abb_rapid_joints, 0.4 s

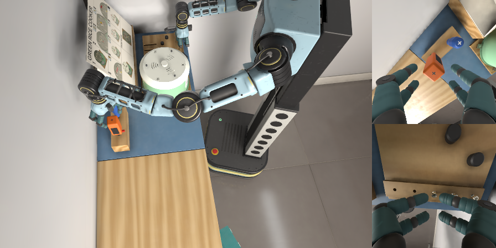R joints 14 23 -24 77 27 -82 82, 449 -258 796, 0 0 -100, 41 -91 0, 16, tips 19 -16 109, 19 16 109, -19 16 109, -19 -16 109. L joints 64 33 -45 49 54 -96 70, 604 360 1035, 0 0 -100, -44 -90 0, 62, tips 19 39 131, 19 -39 131, -19 -39 131, -19 39 131. Torso joints 838. Base. Camera 237 772 1971, 7 -42 -90, -98 -20 2
T_ROB_R: MoveAbsJ [14.1,23.1,-24.4,77.2,27.1,-82.0,82.2], vmax, fine, tool0;
T_ROB_R: g_MoveTo 15.5;
T_ROB_R: Set_thumb [18.6,-15.9,109.2];
T_ROB_R: Set_index [18.6,15.8,109.1];
T_ROB_R: Set_middle [-18.6,15.7,109.3];
T_ROB_R: Set_ring [-18.6,-15.9,109.2];
T_ROB_L: MoveAbsJ [64.1,32.6,-45.0,49.1,53.8,-96.4,69.7], vmax, fine, tool0;
T_ROB_L: g_MoveTo 61.8;
T_ROB_L: Set_thumb [18.6,39.3,130.9];
T_ROB_L: Set_index [18.6,-38.7,131.2];
T_ROB_L: Set_middle [-18.6,-38.7,130.9];
T_ROB_L: Set_ring [-18.6,38.6,130.9];
Set_torso [838.2];
Set_base [0.0,0.0,0.0];

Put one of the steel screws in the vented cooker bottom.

T_ROB_R: g_MoveTo 0.0;
T_ROB_R: Set_thumb [18.6,-7.0,109.3];
T_ROB_R: Set_index [18.6,7.3,109.1];
T_ROB_R: Set_middle [-18.6,7.2,109.3];
T_ROB_R: Set_ring [-18.6,-7.5,109.3];
T_ROB_L: Set_thumb [18.6,39.4,130.9];
T_ROB_L: Set_index [18.6,-39.0,131.2];
T_ROB_L: Set_middle [-18.6,-39.3,131.0];
T_ROB_L: Set_ring [-18.6,39.4,130.9];
Set_base [-0.1,0.1,0.0];
